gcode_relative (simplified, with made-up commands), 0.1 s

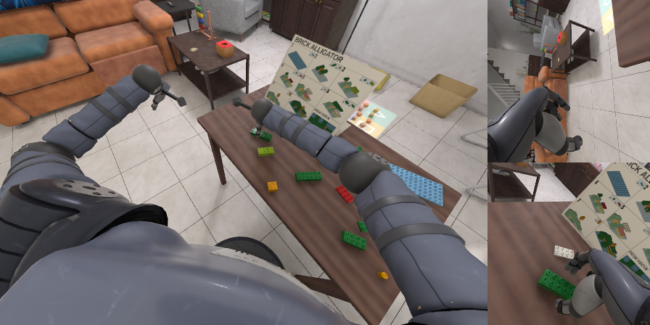R 618 140 42, 1 9 -100, 99 -13 0, 56, tips 15 12 124, 23 83 126, 6 83 125, -10 40 66, -22 39 60. L 513 561 143, -10 56 -82, -98 -18 0, 34, tips 15 -13 124, 15 -80 125, 6 -44 74, -10 -40 66, -21 -39 59. Base. Camera 115 26 573, 50 20 -84, 37 -93 0

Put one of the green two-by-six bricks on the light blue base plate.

T1 G91 G1 X0.0 Y0.5 Z-5.4 A0.0 B0.0 C0.0 S50.6
T1 M100 (thumb) -0.1 5.3 0.0
T1 M100 (index) 1.0 -3.8 0.0
T1 M100 (middle) 0.0 -4.3 0.0
